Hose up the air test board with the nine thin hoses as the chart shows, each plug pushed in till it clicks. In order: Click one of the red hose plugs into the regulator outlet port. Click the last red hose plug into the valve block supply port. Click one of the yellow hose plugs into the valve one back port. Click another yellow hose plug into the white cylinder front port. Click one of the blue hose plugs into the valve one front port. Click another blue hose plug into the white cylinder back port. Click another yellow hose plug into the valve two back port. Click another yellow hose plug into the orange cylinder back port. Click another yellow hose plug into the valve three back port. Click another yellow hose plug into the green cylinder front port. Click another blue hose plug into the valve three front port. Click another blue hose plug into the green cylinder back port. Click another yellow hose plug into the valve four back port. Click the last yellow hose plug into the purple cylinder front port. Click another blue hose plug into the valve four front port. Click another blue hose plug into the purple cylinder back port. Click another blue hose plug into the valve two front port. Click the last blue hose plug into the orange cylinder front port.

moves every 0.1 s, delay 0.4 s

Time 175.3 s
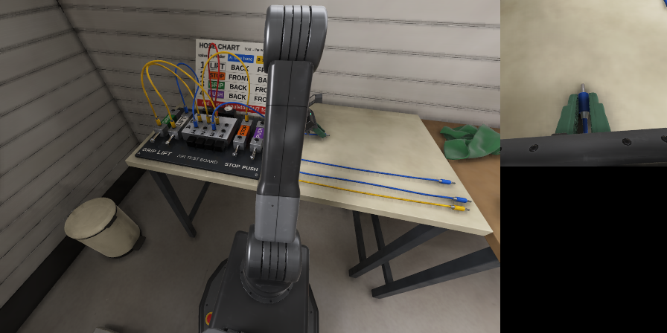C548 R578621402577563493492500400014e518521342 E513548

R499486497501501501500
R494476491501504503500
R487469484502506506500
R479467475504509508500
R471468470505512510500
R464471469505513511500
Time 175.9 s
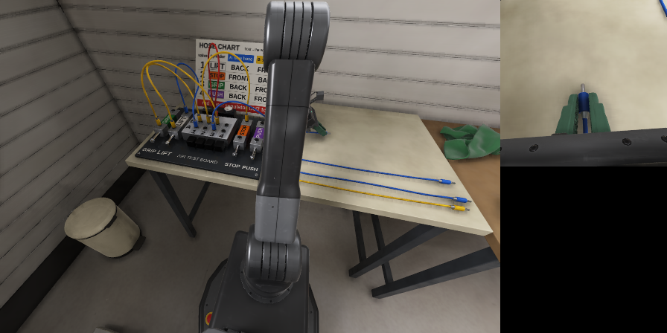C548 R578617401576565493490500400014e518520340 E513548

R460475470506513510500
R457478471507514510500
R454480473507514510500
R451483477508513510500
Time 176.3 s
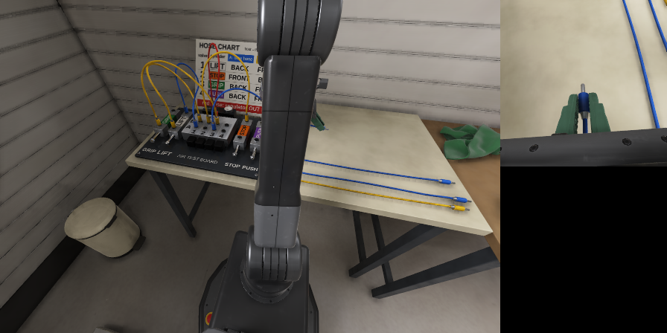C548 R565601389564576487473506404014e513510320 E513548

R450485480508513510500
R448487482509513510500
R447490485510513509500
R446492487510513509500
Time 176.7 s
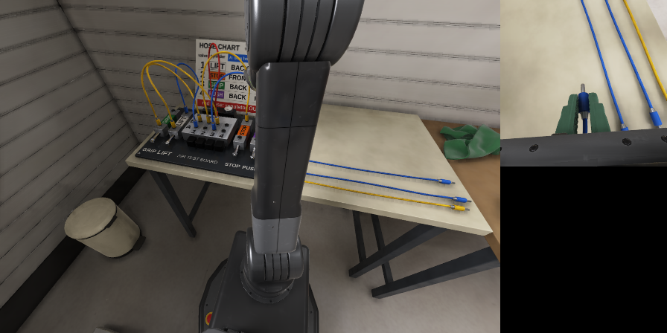C548 R545592378549586485454512412014e510505303 E513548

R445493489510513509500
R444494492510513508500
R444496494511513508500
R444497497511513507500
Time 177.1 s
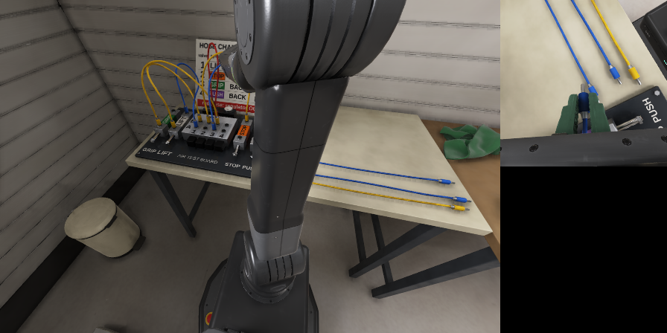C548 R521588371535593491436517425014e510503290 E513548

R444498498511513507500
R443500500512513507500
R444501501512513507500
R444502503511513506500
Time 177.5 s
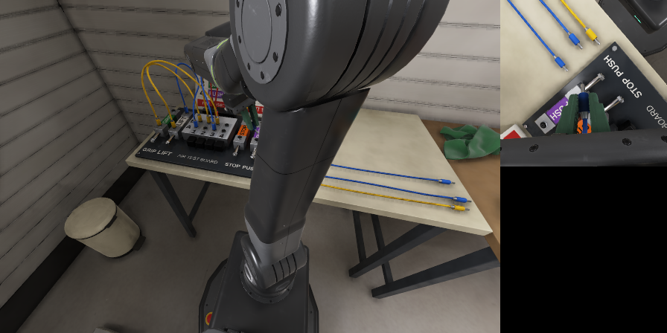C548 R500586369525597500423520440014e511503285 E513548

R444503505511513505500
R445504507512513505500
R446504508512514505500
R446505509511514504500
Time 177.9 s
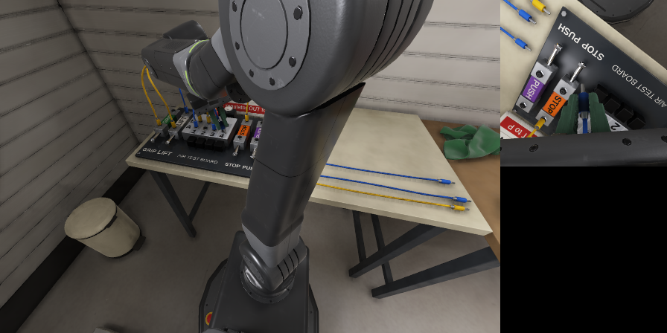C548 R475585369518598513411522460014e510503285 E513548

R446506511511514504500
R446507513511514504500
R448507514510515503500
R449507516509516502500
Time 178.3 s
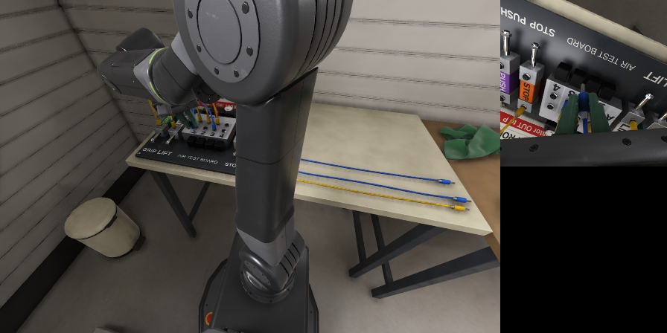C548 R448587373517595527403521486014e499504293 E513548

R450508518509516502500
R453508521509516502500
R455508523509516501500
R458508527508516501500
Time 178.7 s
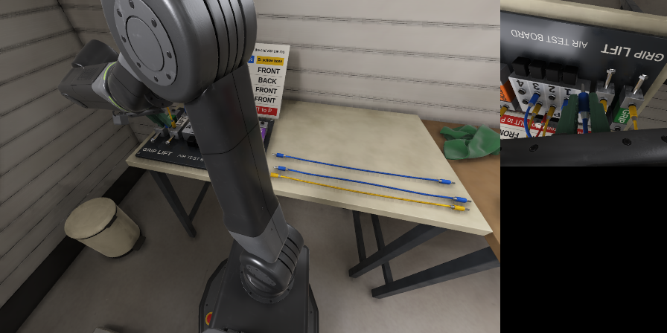C548 R428590378520591536402518509014e485508299 E513548

R462509531508517501500
R470507536507517501500
R479505541506517500500
R493503544506517500500
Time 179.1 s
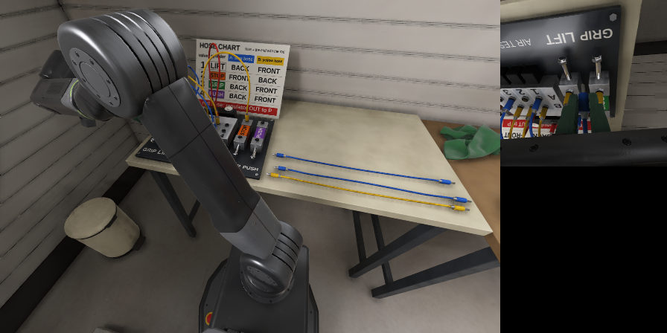C548 R407593388529586541408514535014e464518309 E513548

R507501545506517500500
R520496542506518500500
R529495538505518499500
R535496532505517499500
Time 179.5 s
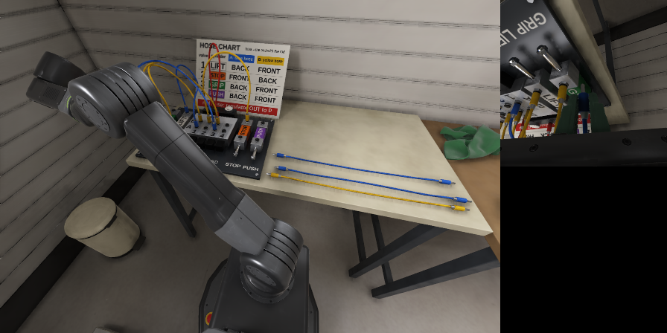C548 R395597407541582540423508563014e442542325 E513548

R537499527505516499500
R530505518504513499500
R520512510502509499500
R510512504501505499500
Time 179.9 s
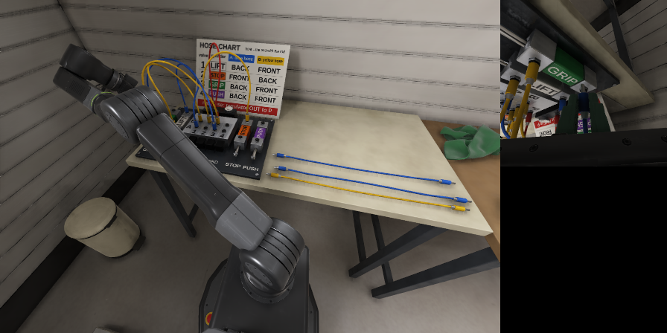C548 R404596423551579534440504580014e439554336 E513548

R504509500
R501504498
hold
hold
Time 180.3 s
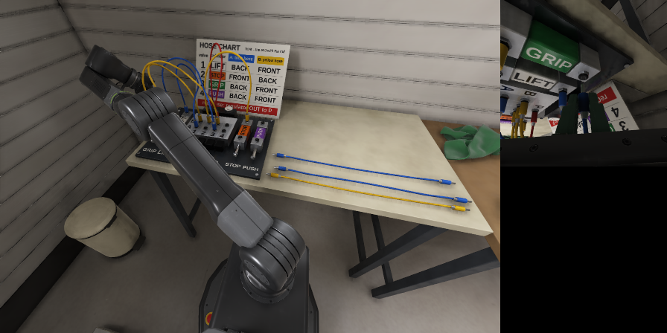C548 R416600430558577528456501590014e442559344 E513548

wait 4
R502499499
hold
hold
hold
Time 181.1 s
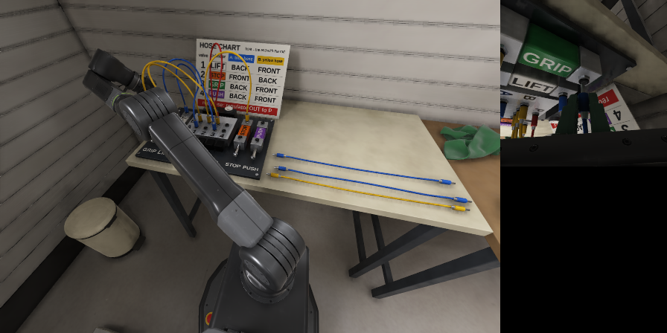C548 R416601430558577528456501590014e442558344 E513548

R500499500
R500500501501500501500
R501502501
R501503500
R501504499
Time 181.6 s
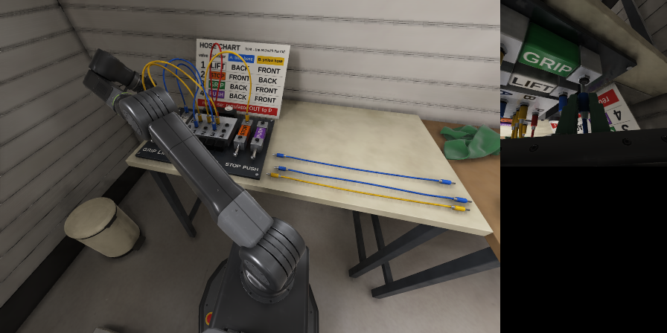C548 R416601430558577528456501590014e442558344 E513548

R501505499
R500505499
R500506499
R501508499499500501500
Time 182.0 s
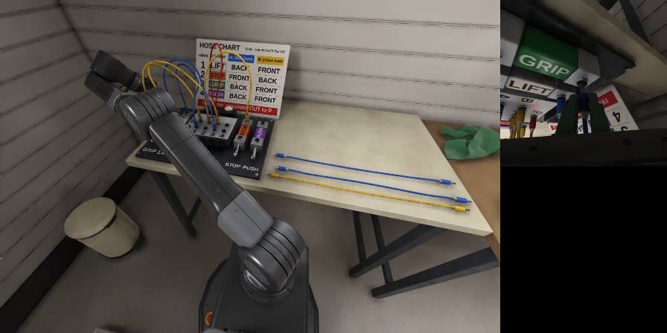C548 R416602431557577528456500590014e442558345 E513548

R501509500
R501508500
R501510500499500501500
R501512500
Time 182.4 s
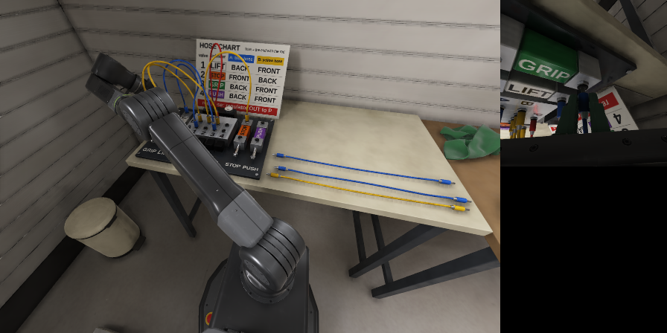C548 R416604431557577529456499590014e442558345 E513548

R501513500
R501513500
R501514500
R501500500500500500500
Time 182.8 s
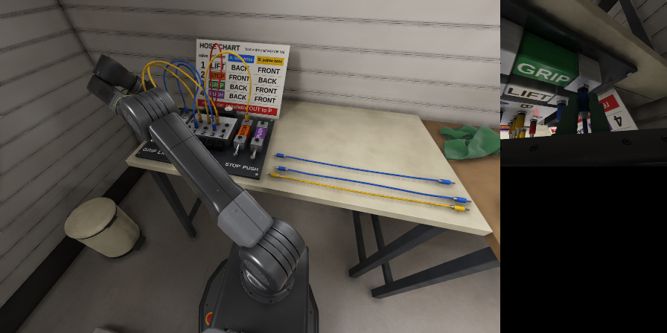C548 R416606431557577529456499590014e442558345 E513548

R501500500499500501500
hold
hold
hold
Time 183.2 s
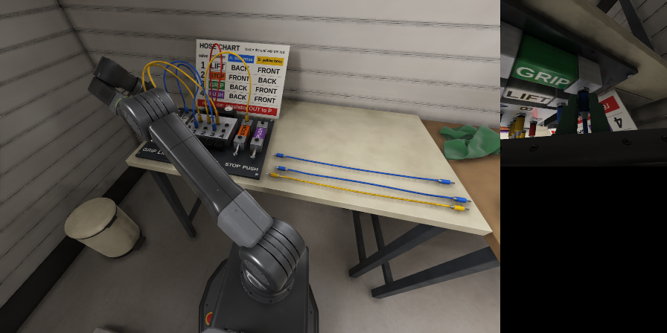C548 R416606431558576529456499590014e441559345 E513548

hold
R501500499499499501513
hold
R500500499
hold
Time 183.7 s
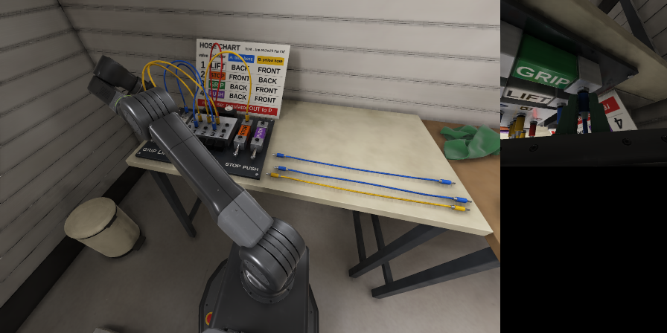C548 R416606431557577528456499590014e442558345 E513548

hold
hold
R500498498
R497496497
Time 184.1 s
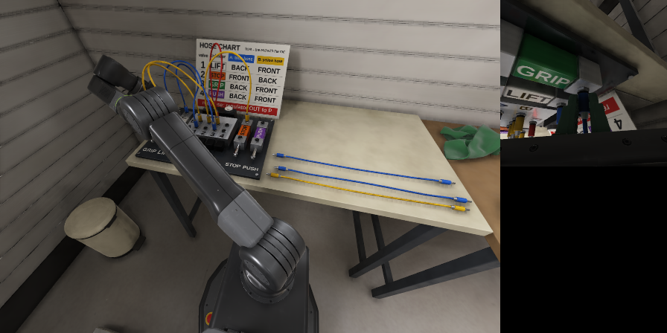C548 R416606431556578528456500590027e442558345 E513548

R493493494
R484491488500499502500
R475490481499498503500
R471492471498496505500
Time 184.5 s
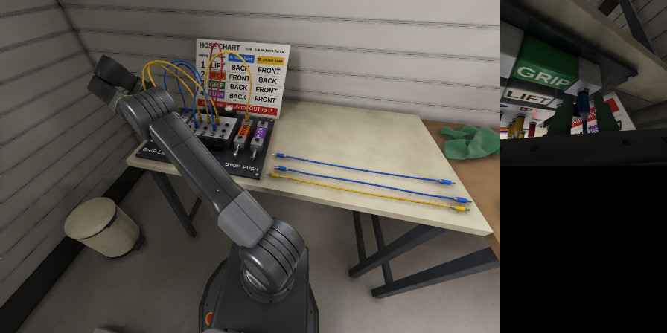C548 R415606430556578528456500590027e442558344 E513548

R471496462497495507500
R480495454497495509500
R490497450496495509500
R503496448495495510500
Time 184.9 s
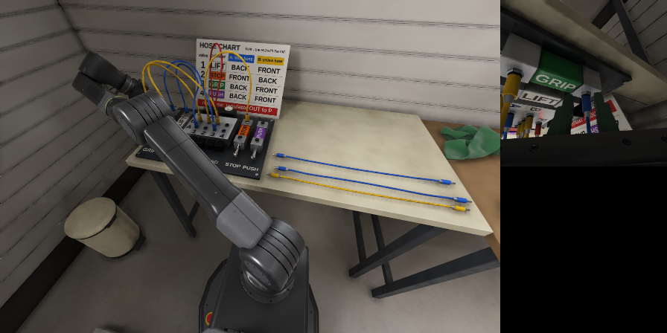C548 R405603422552581528452499588027e439558339 E513548

R514496450495496510500
R525494455495498510500
R532495459494498510500
R538495465493499511500
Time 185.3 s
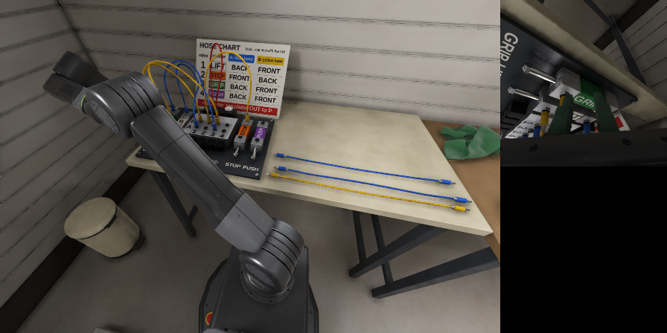C548 R400601401538588527446497584027e446538325 E513548

R542494469493501511500
R545494473493502511500
R546495477492503512500
R547496480492504512500
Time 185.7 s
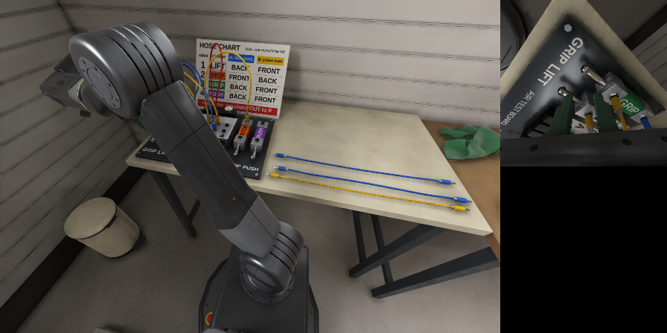C548 R413599383522595521444495583027e466518312 E513548

R548496482493505512500
R549496484493506512500
R549497486493507513500
R549498487493508513500
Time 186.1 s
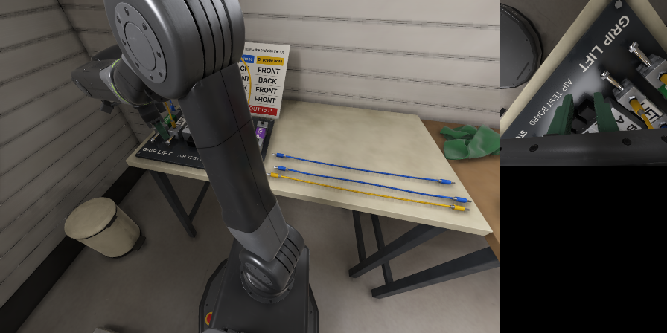C548 R432597372505599510448494586027e488508302 E513548

R550499488493509513500
R550500489494509513500
R549501489494510513500
R549502489495510513500
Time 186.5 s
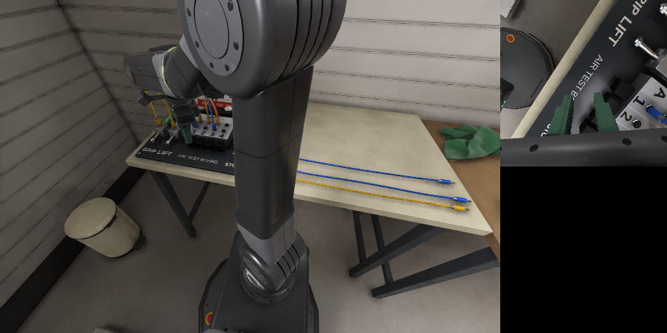C548 R454596366485599500459494591027e505503291 E513548

R549503490495510512500
R549504490496511512500
R549505490496512512500
R549506489497511512500
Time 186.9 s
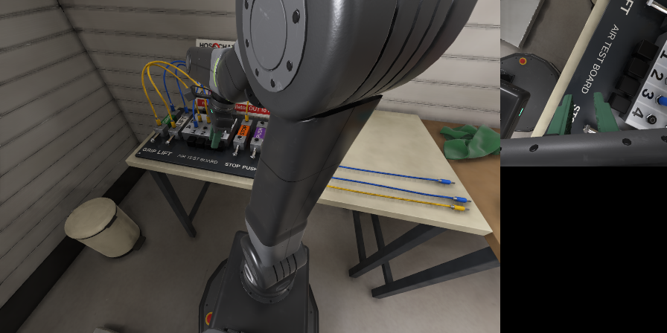C548 R473597361467594496473494596027e513503282 E513548

R549507488497511512500
R549509488498511511500
R549510488499511511500
R548512487499511511500
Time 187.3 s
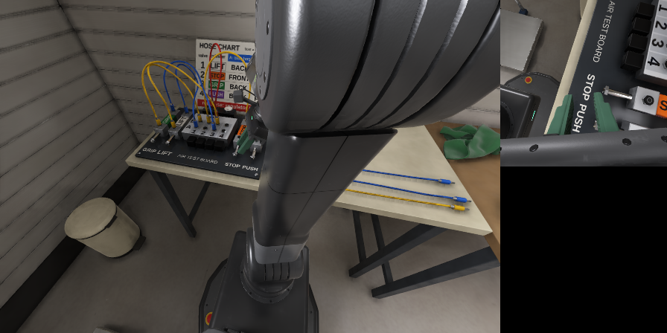C548 R497599356446584500493496600027e512503277 E513548

R546514487499511510500
R536517489499509509500
R525519492499507507500
R512516496499504504500
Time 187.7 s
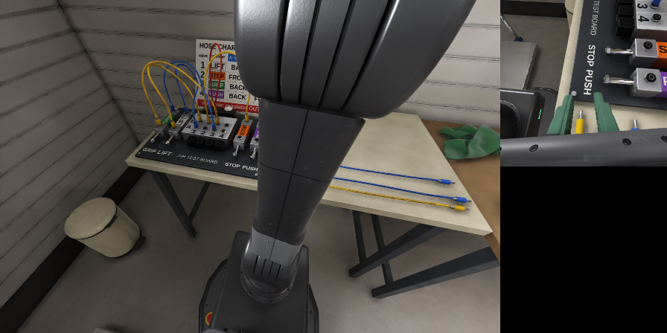C548 R518603350432572510512497599027e514503285 E513548

R501511498500502501500
R498506499
hold
hold
